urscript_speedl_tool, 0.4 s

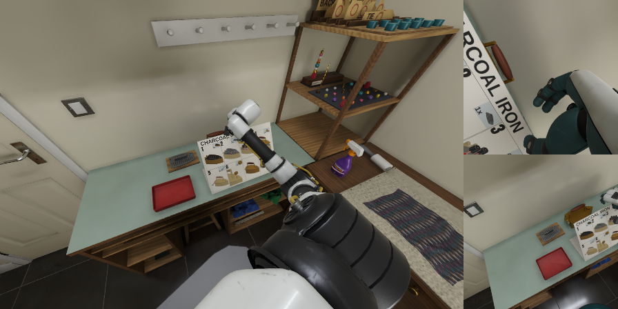R 32 457 639, 26 89 38, -64 -14 75, 40, tips 15 20 124, 24 74 125, 6 74 125, -10 40 66, -21 39 60. Base. Camera 761, 0 72 70, 100 0 0

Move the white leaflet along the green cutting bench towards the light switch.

speedl(in_tool([0.059, 0.038, 0.004, 0.66, 0.35, 0.00]), a=5)
rq_move(149)
set_thumb([0.000, 0.000, 0.000])
set_index([0.000, 0.000, 0.000])
set_middle([0.000, 0.000, 0.000])
set_ring([0.000, 0.000, 0.000])
set_little([0.000, 0.000, 0.000])
set_base([0.000, 0.000, 0.000])
